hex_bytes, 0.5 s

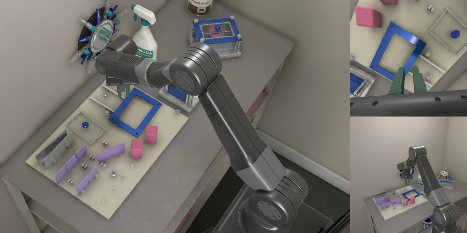R -79 1304 950, 0 100 0, -99 0 -10, 15. Base. Camera 1445, 6 83 55, 100 -8 0

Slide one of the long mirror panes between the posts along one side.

B2AD0B8018007FAC00DC8800800800
